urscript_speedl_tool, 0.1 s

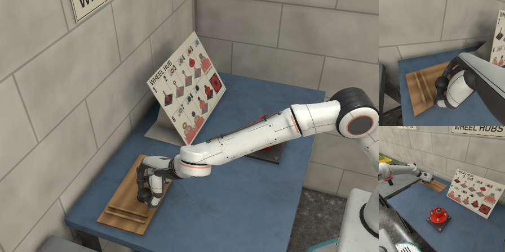R -176 963 818, -38 91 -17, -40 0 91, 20, tips 24 37 154, 24 95 156, 9 61 93, -14 58 84, -30 58 76. Base. Camera 1015, -2 64 77, 100 3 0

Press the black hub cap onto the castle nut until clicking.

speedl(in_tool([-0.098, 0.026, -0.201, -0.12, -0.02, 0.28]), a=5)
rq_move(246)
set_thumb([0.000, 0.000, 0.000])
set_index([0.000, 0.000, 0.000])
set_middle([0.000, 0.011, -0.006])
set_ring([0.000, 0.000, 0.000])
set_little([-0.004, 0.004, -0.011])
set_base([0.000, 0.000, 0.00])
